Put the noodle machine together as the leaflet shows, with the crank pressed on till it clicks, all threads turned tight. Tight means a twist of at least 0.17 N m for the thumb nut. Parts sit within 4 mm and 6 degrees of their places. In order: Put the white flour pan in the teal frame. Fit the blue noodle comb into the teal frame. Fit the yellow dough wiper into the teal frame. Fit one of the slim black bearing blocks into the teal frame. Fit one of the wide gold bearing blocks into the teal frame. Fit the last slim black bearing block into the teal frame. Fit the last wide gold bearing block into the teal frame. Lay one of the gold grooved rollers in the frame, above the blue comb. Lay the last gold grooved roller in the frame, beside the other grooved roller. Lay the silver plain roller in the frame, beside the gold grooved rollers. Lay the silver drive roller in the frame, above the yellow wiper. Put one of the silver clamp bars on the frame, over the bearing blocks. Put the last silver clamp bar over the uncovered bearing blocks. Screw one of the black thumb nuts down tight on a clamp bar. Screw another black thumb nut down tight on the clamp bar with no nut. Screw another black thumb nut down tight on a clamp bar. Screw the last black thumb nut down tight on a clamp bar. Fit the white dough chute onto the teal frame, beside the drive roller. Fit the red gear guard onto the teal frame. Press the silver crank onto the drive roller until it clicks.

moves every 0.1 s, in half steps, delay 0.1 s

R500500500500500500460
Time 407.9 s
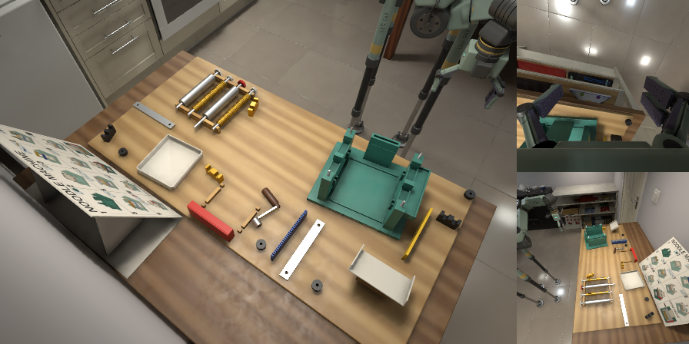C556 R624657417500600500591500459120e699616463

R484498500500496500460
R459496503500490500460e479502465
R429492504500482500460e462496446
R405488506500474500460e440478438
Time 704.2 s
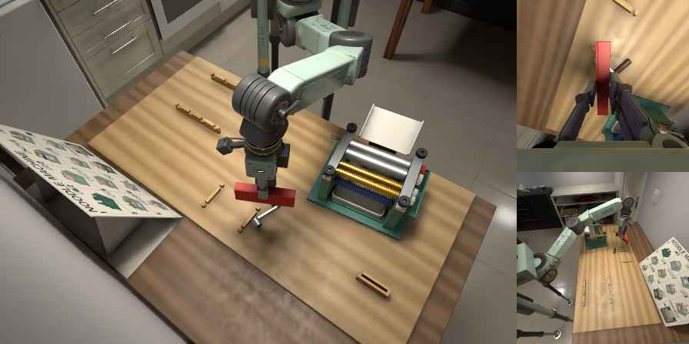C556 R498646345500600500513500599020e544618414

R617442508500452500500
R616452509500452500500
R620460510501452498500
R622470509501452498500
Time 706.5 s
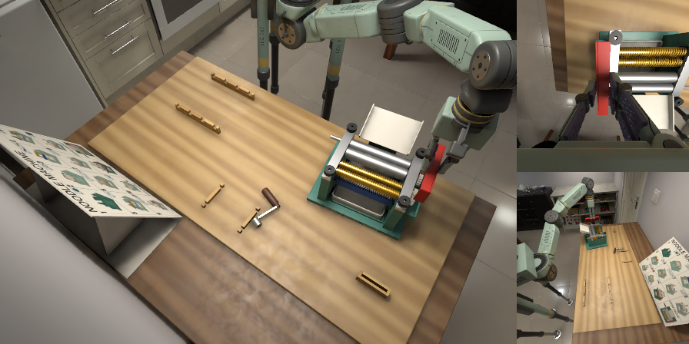C556 R583638351500600500412500548020e575610435

R502534501
R500538500500498500500
R500540500
R497540500
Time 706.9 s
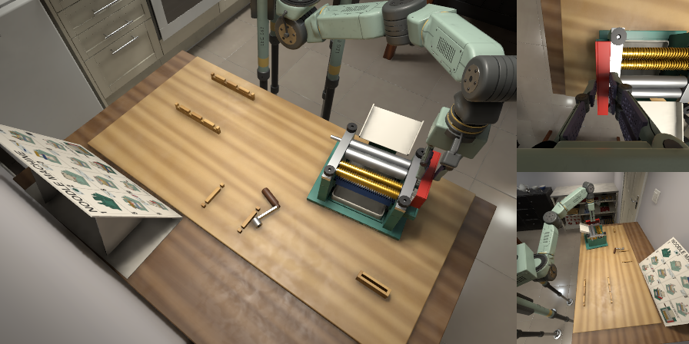C556 R583645351500600500412500548020e579613437

R499532502
R500524500
R501514498
R503510500
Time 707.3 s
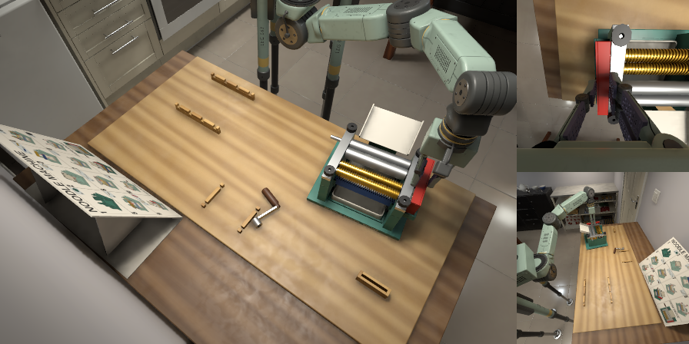C556 R583652351500600500412500548020e583616438

hold
hold
hold
R500500500500500500510
R500500500500500500509
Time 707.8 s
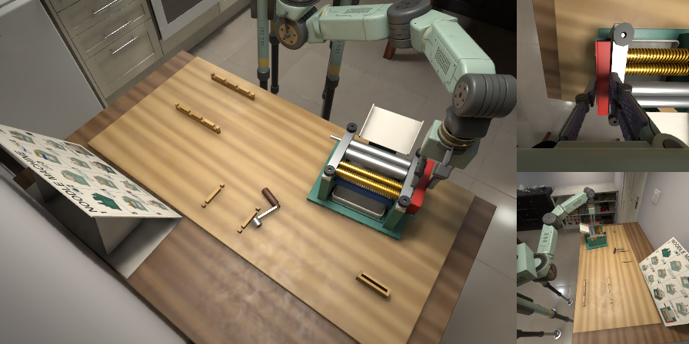C556 R583653351500600500412500548020e583616438

hold
hold
hold
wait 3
R493478499500498500500
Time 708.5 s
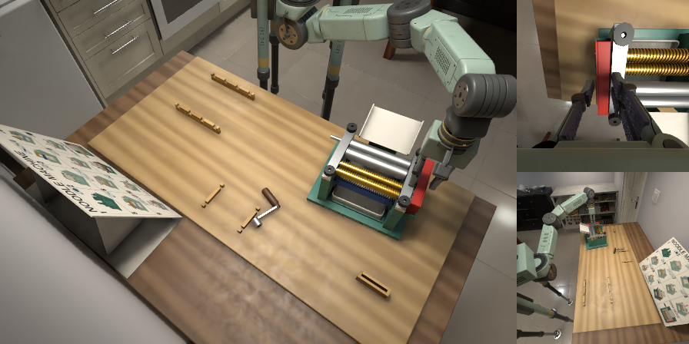C556 R583653351500600500412500548029e583616439

R482458500500494500500
R451458504500482500500
R422476507500472500500
R406488508500466500500
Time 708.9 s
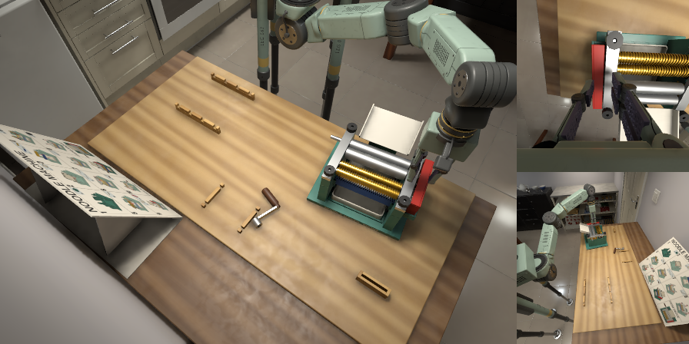C556 R578647352500600500409500542029e580613438

R403494509500464500500
R407496507500464500500
R404498507502464501500e482492490
R403498509502464501500e483502483
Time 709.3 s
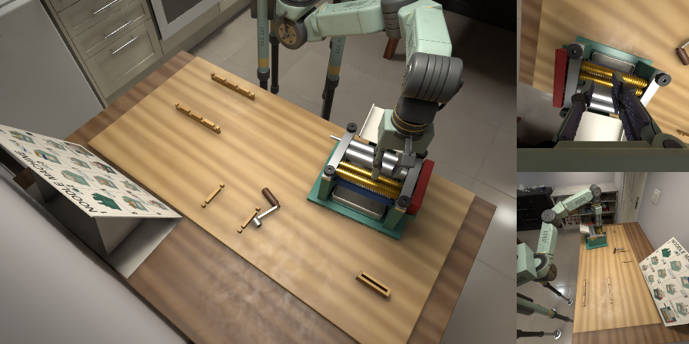C556 R558645353501600500401501517029e577609438

R404498507500466500500e478498482
R404500507499464502500e474494481
R404500507499464502500e475506474
R404504507500464500500e471508472
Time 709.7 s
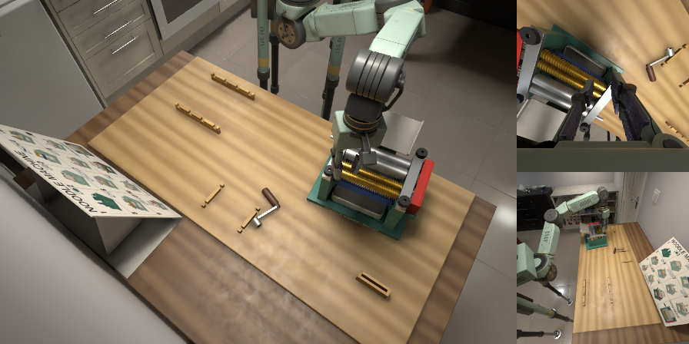C556 R537645355501600500401501490029e573608434

R404512507502464501500
R415534506500468503500
R422560507499470502500e487534471
R437576505500474500500e496546471
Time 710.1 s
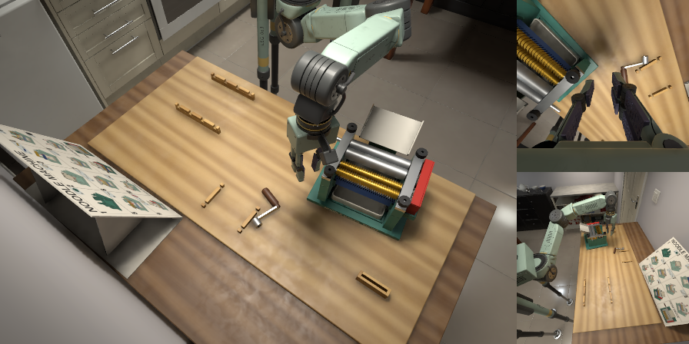C556 R516648357500600500406500465029e566609429

R441582503500478500500
R453574503500482500500
R461564504499486502500
R472550503499490502500
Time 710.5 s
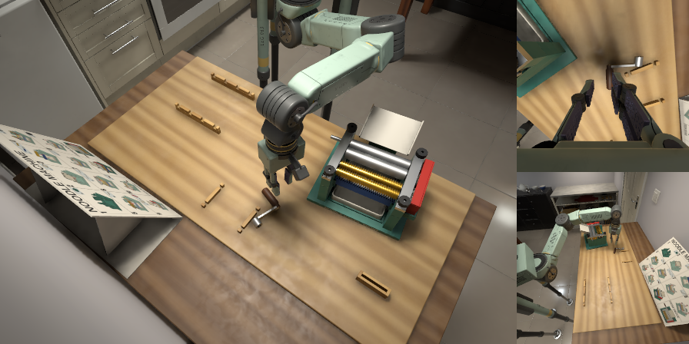C556 R505663357501600500413501451029e564617423

R484532500499494502500
R494516501
hold
hold
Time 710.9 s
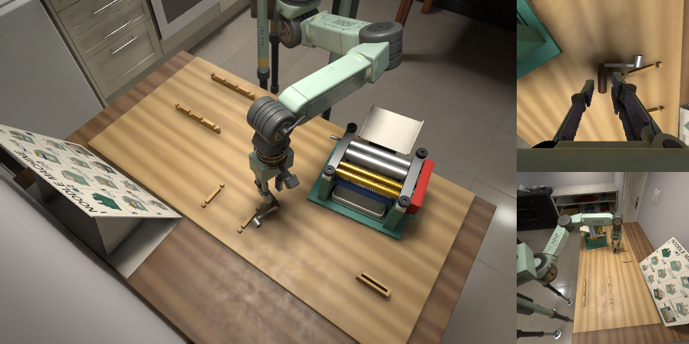C556 R499672358500600499417500445029e564620421

hold
hold
R497526507
R493550512502502501500
R495552509
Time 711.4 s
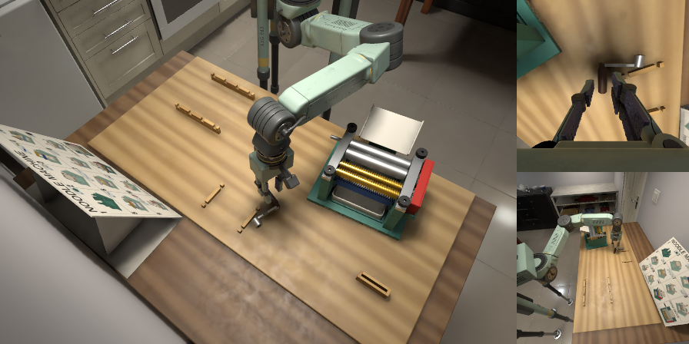C556 R499675359500600499417500445029e564620421

R499538502
R500518500
hold
R500500500
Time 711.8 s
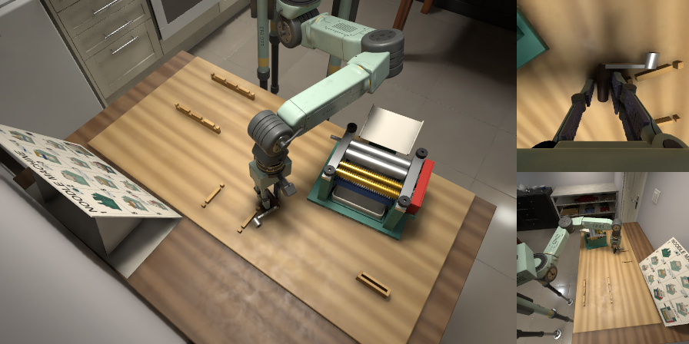C556 R498683360499600500416500446029e566624421

R500500500500500500471
hold
hold
hold
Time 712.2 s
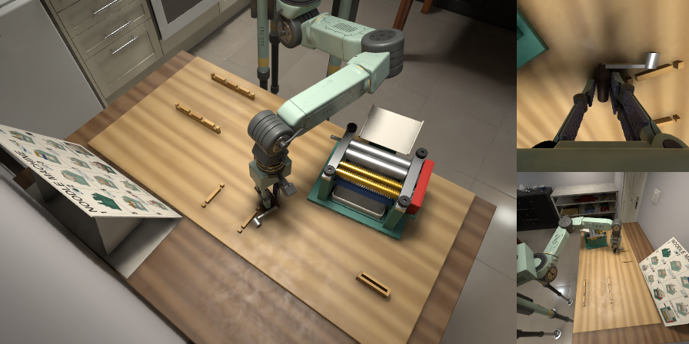C556 R498683360499600500416500446021e566624421

hold
hold
hold
hold
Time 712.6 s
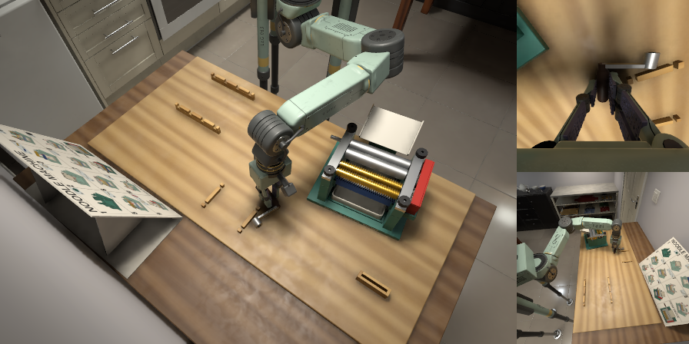C556 R498683360499600500416500446019e566624421

R509498492
R519498482
R521500481
R516502487498500499511
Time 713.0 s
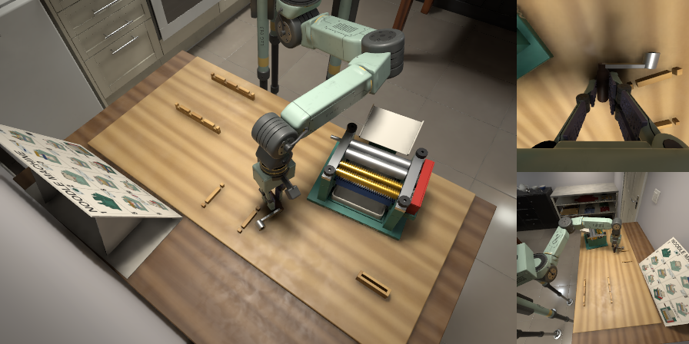C556 R501683358499600500416500446019e566624421

hold
hold
R501500498
hold
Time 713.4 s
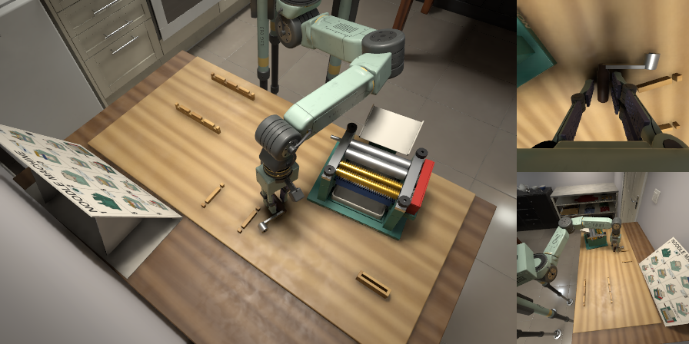C556 R502683356500600500416500446030e566625421

R500500500
hold
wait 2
R500474500
R498450499500504500492
